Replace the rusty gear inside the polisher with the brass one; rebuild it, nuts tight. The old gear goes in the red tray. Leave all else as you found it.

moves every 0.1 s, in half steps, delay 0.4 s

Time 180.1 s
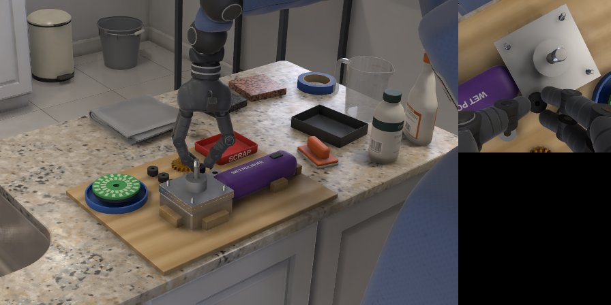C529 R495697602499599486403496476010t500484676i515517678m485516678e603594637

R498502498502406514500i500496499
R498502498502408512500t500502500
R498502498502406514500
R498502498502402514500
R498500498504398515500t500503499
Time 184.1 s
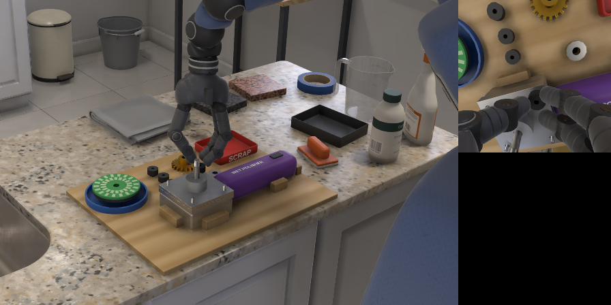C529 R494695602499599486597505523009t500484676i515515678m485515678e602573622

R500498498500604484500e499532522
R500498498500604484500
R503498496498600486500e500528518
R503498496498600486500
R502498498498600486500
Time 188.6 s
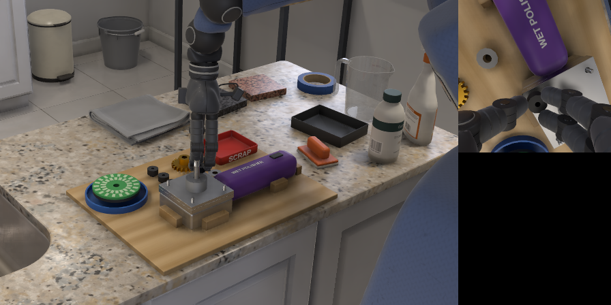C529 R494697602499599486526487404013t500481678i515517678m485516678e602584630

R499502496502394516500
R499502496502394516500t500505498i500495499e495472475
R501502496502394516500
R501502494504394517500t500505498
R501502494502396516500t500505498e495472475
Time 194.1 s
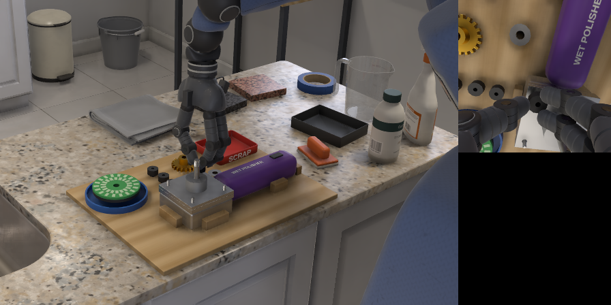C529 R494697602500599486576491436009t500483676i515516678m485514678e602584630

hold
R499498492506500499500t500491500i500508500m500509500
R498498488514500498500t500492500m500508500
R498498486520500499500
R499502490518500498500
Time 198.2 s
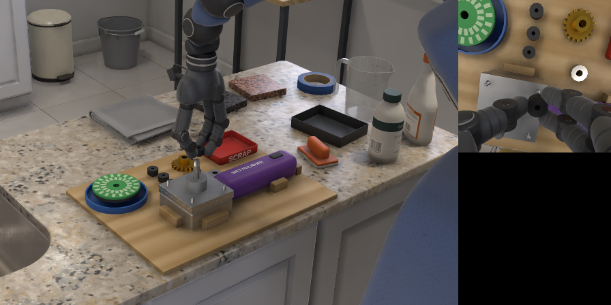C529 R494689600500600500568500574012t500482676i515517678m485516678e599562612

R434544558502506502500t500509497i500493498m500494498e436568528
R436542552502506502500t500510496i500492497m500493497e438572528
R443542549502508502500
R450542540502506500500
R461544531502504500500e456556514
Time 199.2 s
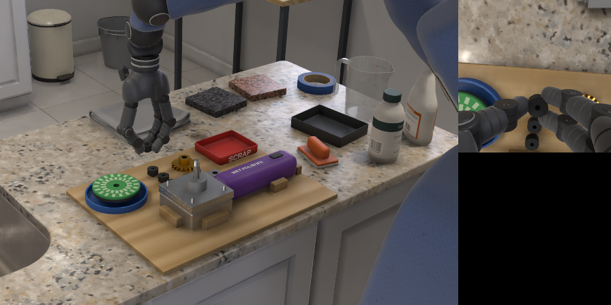C529 R464701626501600499575500566011t500483676i515517678m485516678e570583614

R501516496
R500506498
hold
hold
R501500496500498500500t500505499i500496499m500496499
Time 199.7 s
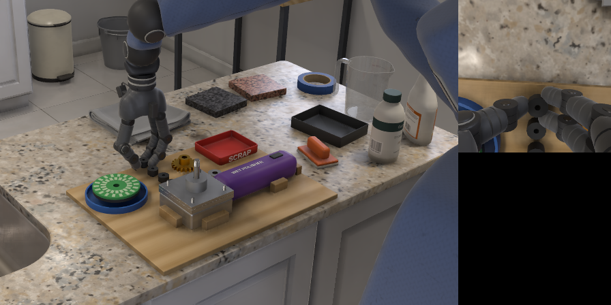C529 R462713628500600500577500564011t500483676i515517678m485516678e568592619

R501500496500496500500t500499500i500500501m500499500
R501498496t500498500i500502500m500502500
R501496496t500497500i500503500m500503500
R500488498t500497500i500505500m500504500
R500476498t500494500i500507500m500507500
R499462496i500505500
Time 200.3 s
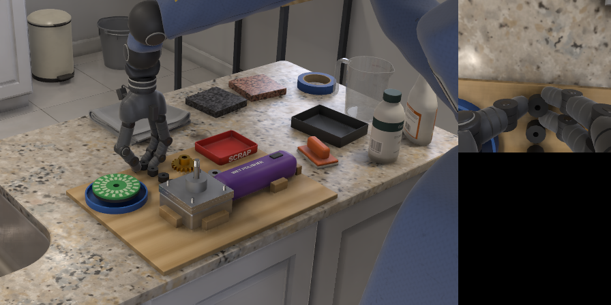C529 R462714628500600500576501565012t500482677i515517678m485516678e568592619

R501458496i500503500m500504500
R500470498
hold
hold
hold
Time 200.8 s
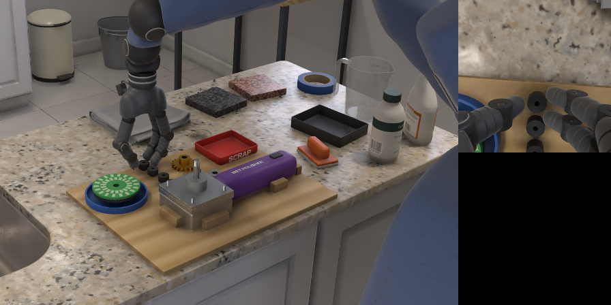C529 R462710628500600499576501566025t500476677i515524678m485523678e569590618

hold
R508486483502514500500t500492500i500508500m500508500
R520472468502532498500t500489500i500511500m500511500
R532458456500548498500
R537450449500558500500
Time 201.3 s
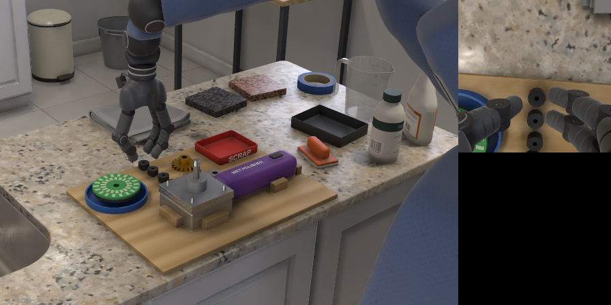C529 R462707628500600500576501566027t500474677i515524678m485524678e570588617

R544444441500568500500
R547440434498574498500
R550436430498578498500e539484511
R550436428498580498500e539482507
R552440426498580498500e539486509
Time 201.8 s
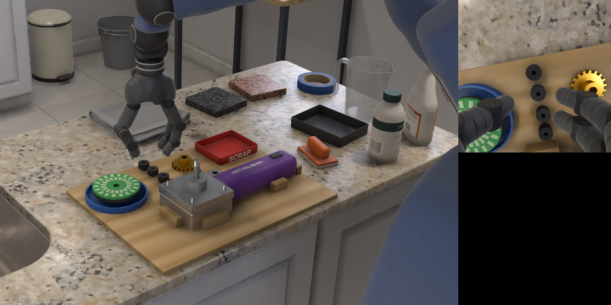C529 R467701621500600501590500544047t500464677i515534678m485534678e576585619

R555450425498578498500e535488507
R552468426498574498500e536466491
R550484430498566498500e534446472
R540496441498552498500e526448469
R531504454498540498500e519466478
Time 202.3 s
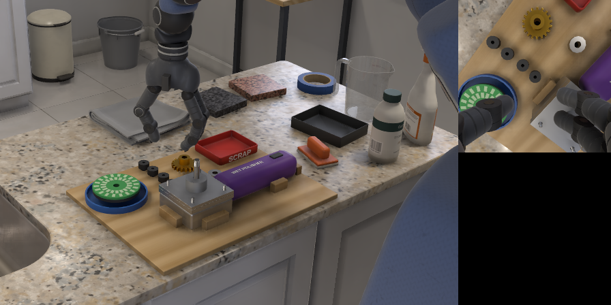C529 R481684603499600501596501471049t500463677i515535678m485535678e588580622

R516506474498522500500e510484489
R505502491498508500500
hold
hold
R501520496
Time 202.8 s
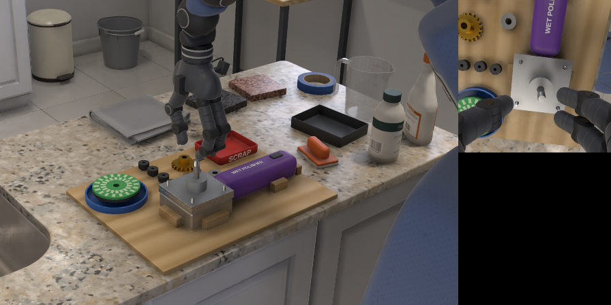C529 R492681587500600501567501426049t500463677i515535678m485535678e596569617

R501542496
R500562498
R500566500
R500556498e482528516
R499536496
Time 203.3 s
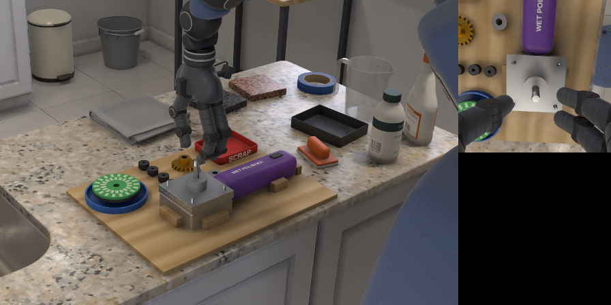C529 R493683587500600500564500423049t500463677i515535678m485535678e597569617

R499516494
R501504496
hold
hold
R500500498t500505500i500495500m500496500
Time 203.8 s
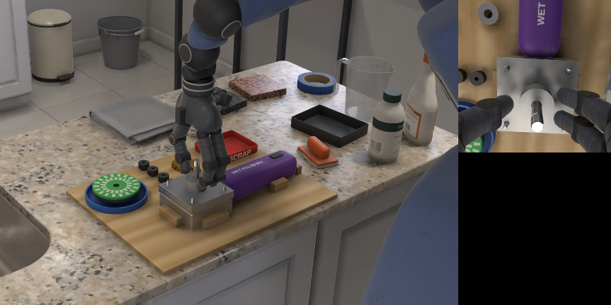C529 R493697587500600500564500423049t500463677i515535678m485535678e592576621

Rt500506500m500495500
R500500498i500495500m500495500
R499500496t500506500i500495500m500495500
R499502496t500506500i500495500m500495500
Rt500501500i500495500m500495500
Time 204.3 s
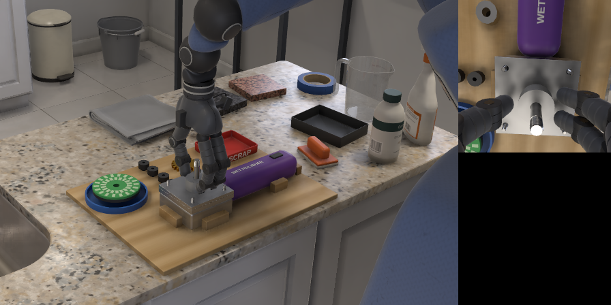C529 R493698587500600500564500423049t500463677i515535678m485535678e592577622

Rt500502500i500499500m500499500
Rt500508497i500494498m500495498
R500500498t500516495i500490497m500490497
Rt500520493i500486496m500487496
Ri500487496
Ri500486496m500487496
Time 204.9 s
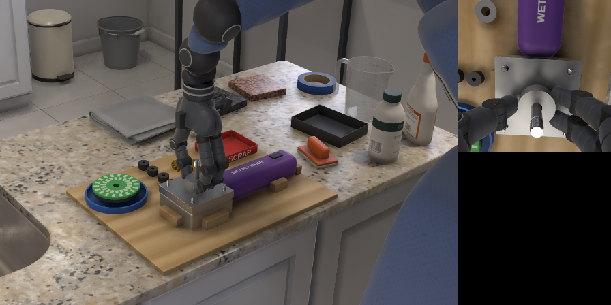C529 R493699587500600500564500423036t500470677i515528679m485528678e592577622

R501490496
R501474496
R501454496
R501436496
R500426498
R500422498e515464476
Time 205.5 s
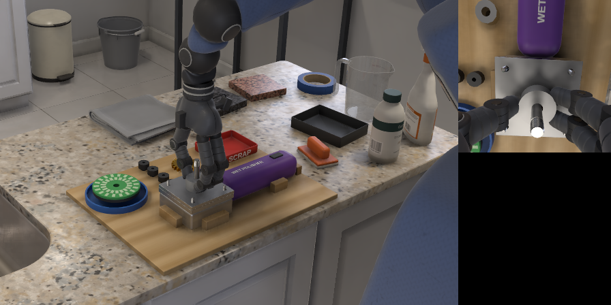C529 R493699587500600500564500423033t500472676i515527678m485527678e592577622

R490428486e504466470
R474440470e480474467
R452462449e453484463
R433486430e427496460
R424514421e410512462
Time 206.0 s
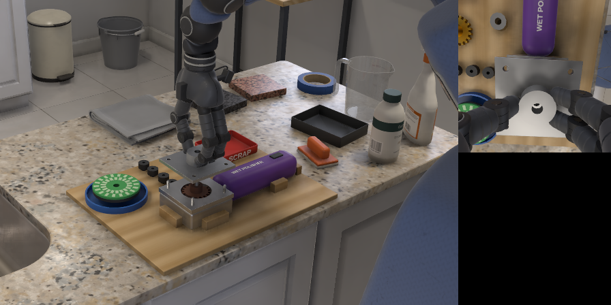C529 R493682587500600500564500423033t500472676i515527678m485528678e597570618

R426534421e408524467
R440554433e418534481
R456572452e432544495
R475582472e448550509
R490580486e463550519
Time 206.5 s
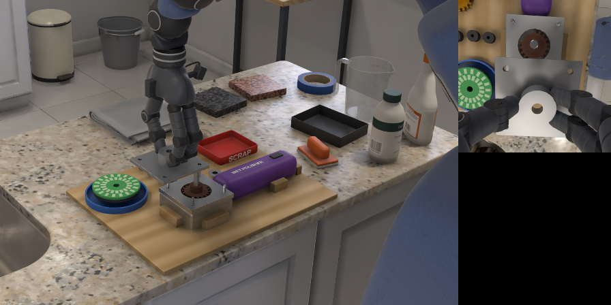C529 R480677574500600500564500423033t500472676i515527678m485528678e583567608

R499572496e475546523
R503564496e479542519
R501552496e482536516
R500540498500500500500e485528510
R500532498e489524509
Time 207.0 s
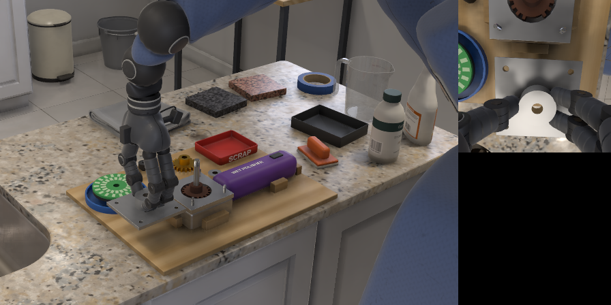C529 R470696563500600500564500423033t500472676i515527678m485528678e567576606

R500522498e491518507
R500512498e495512505
hold
R501498496
hold
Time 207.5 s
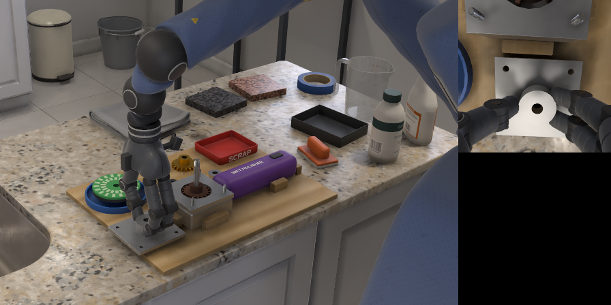C529 R470711563500600500564500423033t500472676i515527678m485528678e562584609

hold
R501498496500498500500t500509497i500493498m500493498
R501498496500496500500t500499500i500499500m500499500
Rt500498500i500502500m500502500
R500494498t500498500i500503500m500503500
R500486498t500497500i500504500m500504500
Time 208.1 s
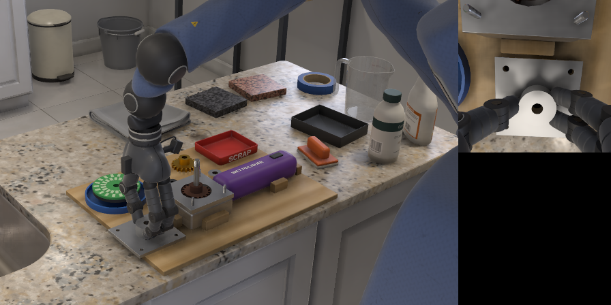C529 R470712563500600500564500423033t500472676i515527678m485527678e562585609

R498474498t500494500i500506500m500506500
R498454498
R500440498m500503500
R501456496
R501482496
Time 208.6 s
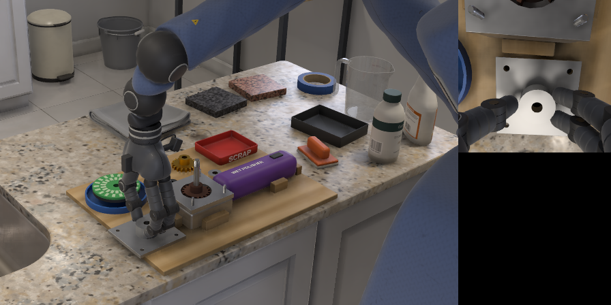C529 R470710563500600500566500424040t500468677i515531678m485531678e562585609

hold
hold
hold
R504476501t500505500i500495500m500496500e510486497
R509452507t500512500i500487500m500488500e523474495
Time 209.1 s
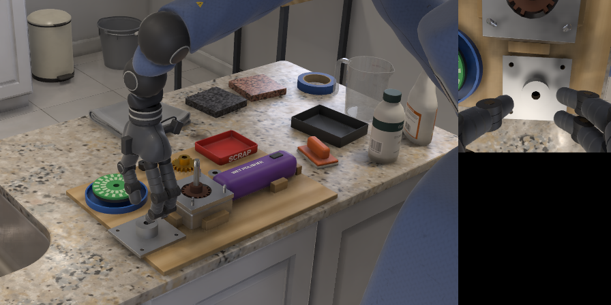C529 R470701563500600500566500424049t500463677i515535678m485535678e565580608

R523434521t500512500e542466504
R538432535t500503499i500498499m500498499e557466512
R552430551500502500500t500508497i500494498m500494498e574466518
R562438561t500502500i500498500m500499500e582472523
R566456563t500509498i500492499m500493499e581482529
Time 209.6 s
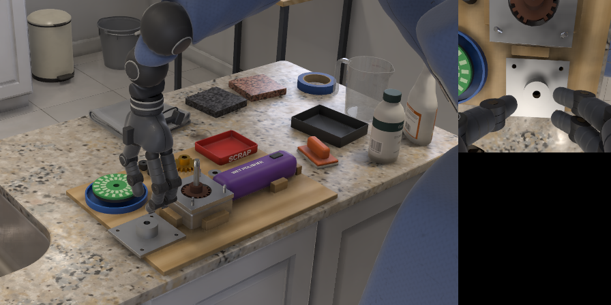C529 R471695565500600500566500425035t500470677i515528678m485529678e568577607

R562474561t500512496i500489497m500490498e573490530
R554494552t500499501i500500501m500499501e555500528
R539500540e539504522
R522502519i500506502
hold
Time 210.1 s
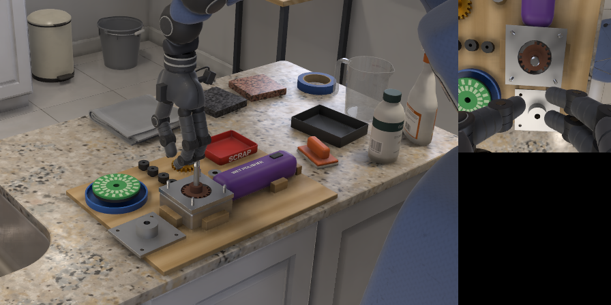C529 R486681580499600500565500424019t500479675i515520677m485522677e588569612

hold
R499498496
R500502498
R500516498
R498534498
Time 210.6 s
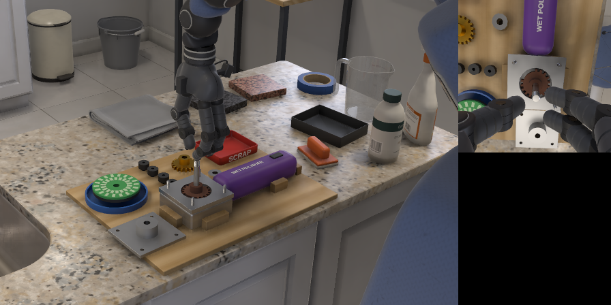C529 R493681587500600500565500424022t500477676i515522678m485522678e597569617

R498552498
R498562498
R501560496e483532518
R501554496e484526514
R501540496
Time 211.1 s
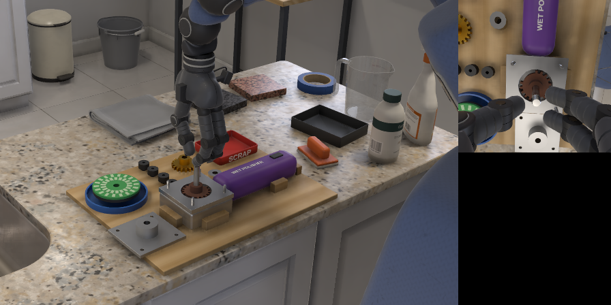C529 R493686587500600500565500424022t500477676i515522678m485522678e596571618

R501528496
hold
hold
hold
R499498496
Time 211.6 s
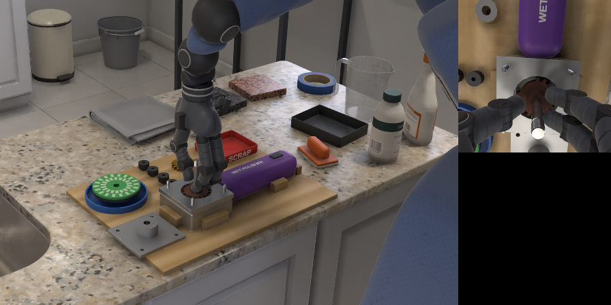C529 R493700587500600500565500424022t500477676i515522678m485522678e592577622

hold
hold
R500500498t500505500i500495500m500495500
hold
R500500498t500505500m500495500
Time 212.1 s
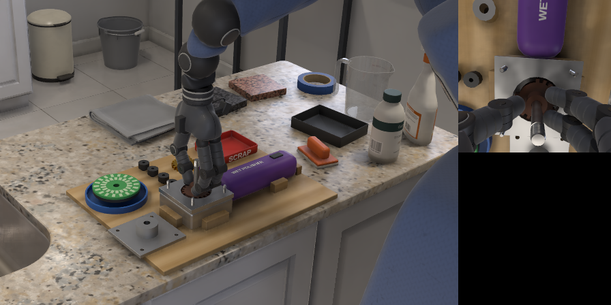C529 R493701587500600500565500424022t500477676i515522678m485522678e591579622

R500500498t500501500i500499500m500499500
Rt500506497i500495498m500496498
Rt500511496i500491497m500492497
R501500496t500515494i500488496m500489496
hold
R501496496
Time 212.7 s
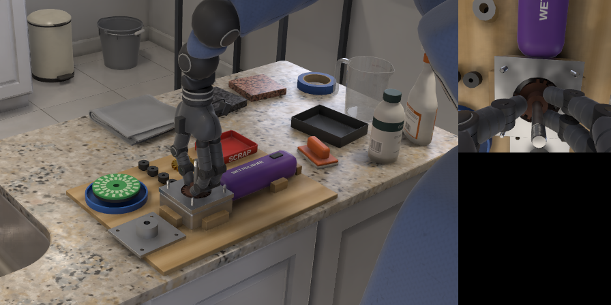C529 R493702587500600500565500424017t500480677i515520679m485519679e591579623

R500484498502502500500i500488496
R500468498
R501450496
R501438496
R501432496e519468482
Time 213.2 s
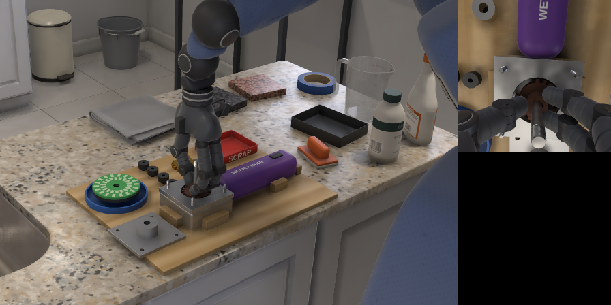C529 R493702587500600500565500424014t500481676i515519678m485516678e591579623

R500430498e519466478
R500430500e519468480
R503432506e518474484
R509452536e527484498
R517478567e533500513
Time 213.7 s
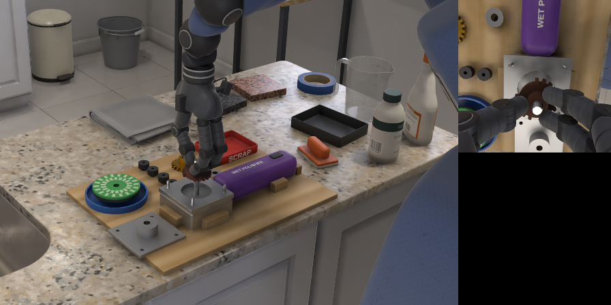C529 R493690587500600500564500423013t500481676i515519678m485516678e595573620

R524504592e537512525
R525514600e537518527
R525520598e533520527
R525522596e529522526
R527520597e527522526
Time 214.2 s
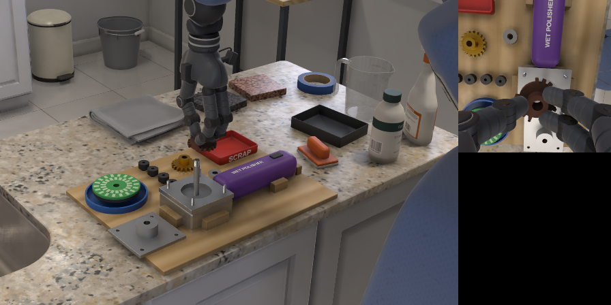C529 R495677594500600500564500423013t500481676i515519678m485516678e601567617

R527520599e525524526
R527522601e521524523
R525522598e517524523
R524518590e513522520
R521514580e510518515
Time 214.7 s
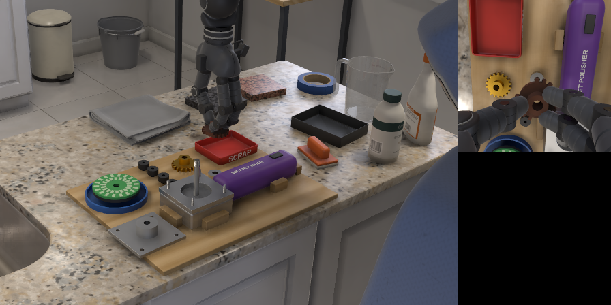C529 R502683624500600500564500423013t500481676i515519678m485516678e610572624

R517512565e506516513
R512508548e501514510
R507504525e499510506
hold
hold
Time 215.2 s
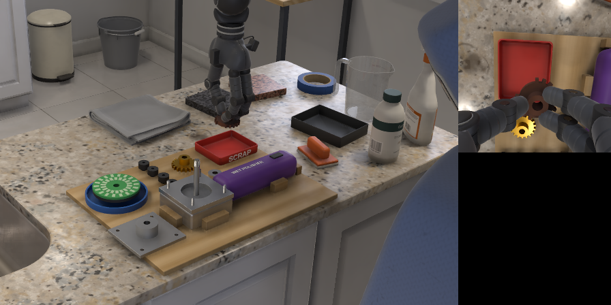C529 R509689648500600500564500423013t500481676i515519678m485516678e615577629

hold
hold
R496516497
R494534497
R492550497
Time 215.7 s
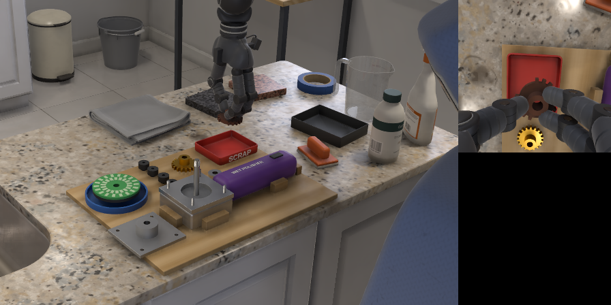C529 R510690653500600500564500423013t500481676i515519678m485516678e616579630

R492552497
R497552495
R498544498i500487495m500492497
R500536498e497536522
R501528496e500544526
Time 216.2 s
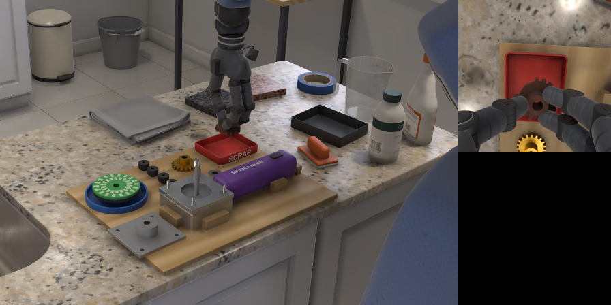C529 R509699653500600500564500423013t500481676i515519678m485516678e614582632

R501520496e501538522
R500512498e498522512
R499502496
R499500496
hold
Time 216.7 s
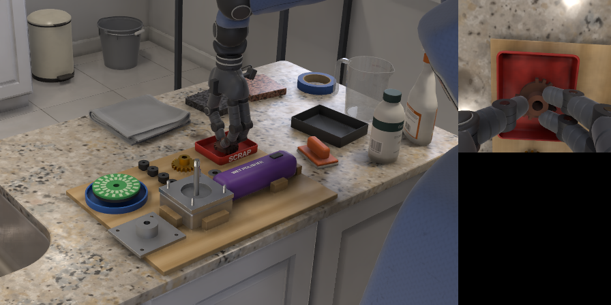C529 R508709653500600500564500423013t500481676i515519678m485516678e613591637

hold
R500496498
hold
hold
hold
hold
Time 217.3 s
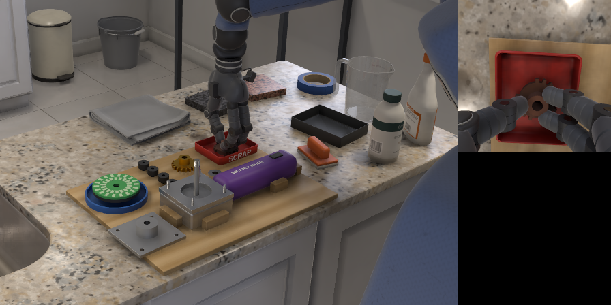C529 R508711653500600500564500423013t500481676i515518678m485516677e613593638

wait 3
Rm500493498
R501498496500498500500t500506498i500494498m500497499
R501500496t500499500i500501500m500501500
Rt500498500i500502500m500502500
R498498498t500497500i500503500m500503500
R498488498
R501476496m500502500
R501458496
R501450496t500499500m500502500
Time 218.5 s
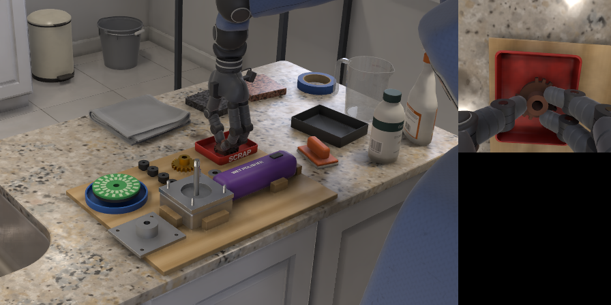C529 R508711653500600500565500424017t500479676i515520678m485517678e613593638

R500462498
Rm500502500
hold
hold
R486496484500528500500
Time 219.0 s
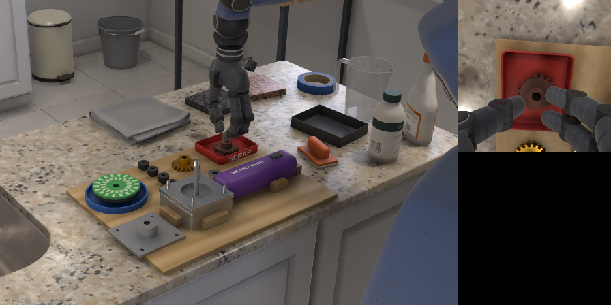C529 R508703653500600500565500424021t500477677i515522678m485520678e614590637

R470494472500558500500e475516505
R459494462500578500500e465520503
R455494460500588500500e461524503
R455496460500592500500e459528505
R455494460500594500500e457526502
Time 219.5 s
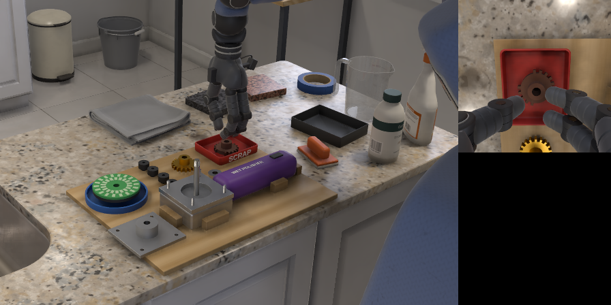C529 R507702653500600500559500420022t500477677i515522678m485522678e614589637

R453494459500594500500e455526502
R453494459500594500500e456526500
R457496460498586500500e455504488
R462496465498576500500e460474470
R475494476500552500500e472468472
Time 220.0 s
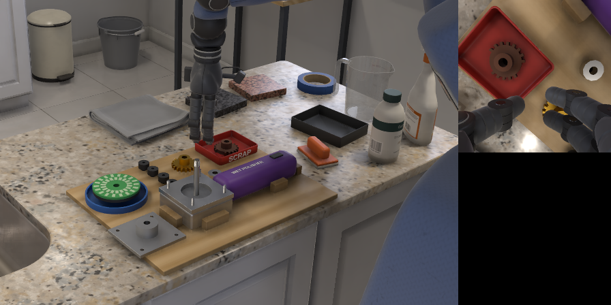C529 R495701642500600501477501403022t500477677i515522678m485522678e604594637

R490494486e487486488
R499496496500506502500e498500500
Re502504502
hold
hold
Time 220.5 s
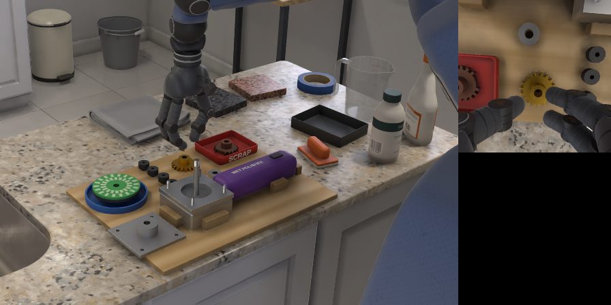C529 R486701634500600500424501435022t500477677i515522678m485522678e594592632

R499508496
R499524494
R501536494
R501538496500498500500
R501534496
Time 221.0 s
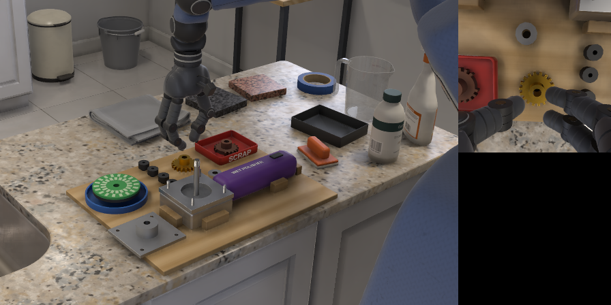C529 R485701634500600500423500436022t500477677i515522678m485522678e594591632

R501526496
R501512496
hold
R499498496
hold
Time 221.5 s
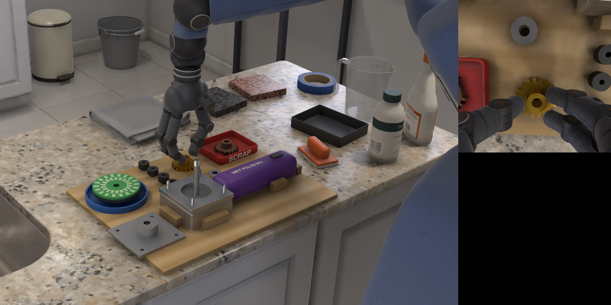C529 R485710634500600500424500435022t500477677i515522678m485522678e593596634

Rt500502500i500498500m500499500
R500498498t500505500i500495500m500496500
R500500498
Rt500499500i500495500m500496500
R501502496t500502499i500498499m500501500
Rt500507497i500495498m500496499
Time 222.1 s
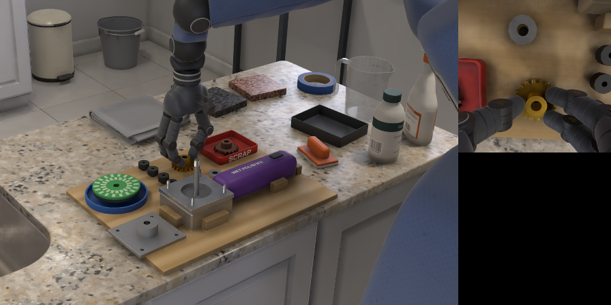C529 R485712634500600500424500435022t500477677i515522678m485522678e592597635

Rt500514495i500492496m500493497
R500500498t500516494i500489496m500490496
Rt500514495
Rt500512496m500491497
Rt500505498i500495499m500496499
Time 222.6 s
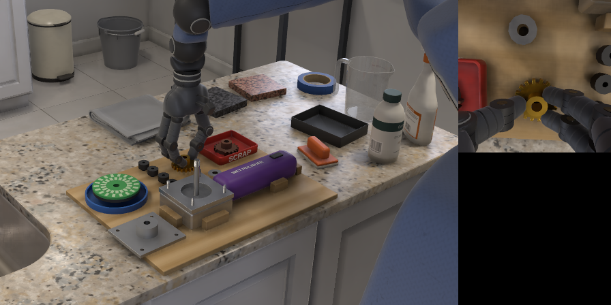C529 R485712634500600500424500435017t500479676i515519678m485519678e592597635

Rt500499500i500501500m500501500
Rt500498500i500502500m500502500
Rt500498500i500502500m500502500
hold
Ri500501500m500501500
Rt500499500
hold
Ri500501500
Rt500499500
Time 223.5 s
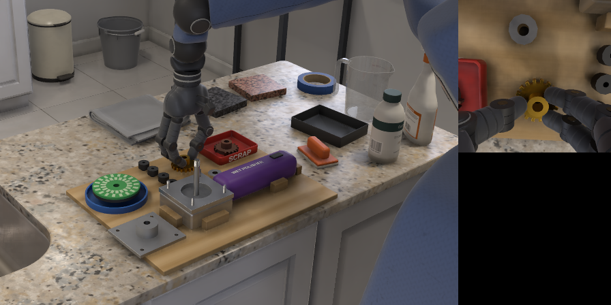C529 R485712634500600500424500435019t500479676i515521678m485521678e592597635

hold
R500484498
R500462498
R499446496e498472486
R499442496500502498500
R499458496t500499501
R500480498t500498501m500501500
hold
